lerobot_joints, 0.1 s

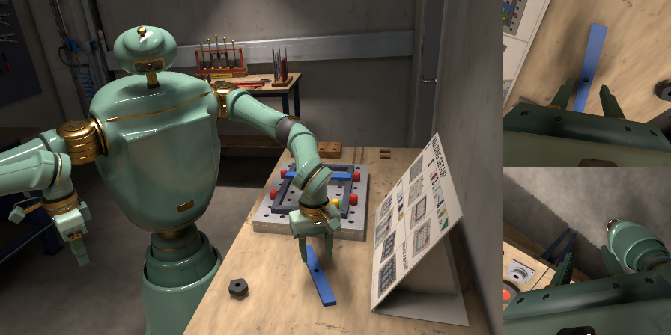R joints 88 84 -67 131 -126 122 96, 366 -359 172, 1 0 -100, -100 1 -1, 50. L joints 90 8 -78 48 110 -110 45, 641 102 70, 0 1 -100, -49 -87 -1, 50. Torso joints 259. Base. Camera 1194 -438 674, -75 51 -42, 60 79 -10
{"right_j1.pos": 87.7, "right_j2.pos": 83.9, "right_j3.pos": -66.5, "right_j4.pos": 131.3, "right_j5.pos": -126.5, "right_j6.pos": 121.6, "right_j7.pos": 96.2, "right_grip.pos": 45, "left_j1.pos": 90.0, "left_j2.pos": 8.3, "left_j3.pos": -77.7, "left_j4.pos": 48.3, "left_j5.pos": 109.9, "left_j6.pos": -110.5, "left_j7.pos": 44.8, "left_grip.pos": 45, "t1.pos": 258.7, "forward.pos": 0.0, "left.pos": 0.0, "turn_left.pos": 0.0}

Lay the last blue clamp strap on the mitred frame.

{"right_j1.pos": 87.7, "right_j2.pos": 83.9, "right_j3.pos": -66.5, "right_j4.pos": 131.2, "right_j5.pos": -126.5, "right_j6.pos": 121.6, "right_j7.pos": 96.2, "right_grip.pos": 45, "left_j1.pos": 87.9, "left_j2.pos": 10.4, "left_j3.pos": -78.1, "left_j4.pos": 51.9, "left_j5.pos": 108.4, "left_j6.pos": -108.8, "left_j7.pos": 45.6, "left_grip.pos": 45, "t1.pos": 258.6, "forward.pos": 0.0, "left.pos": 0.0, "turn_left.pos": 0.0}
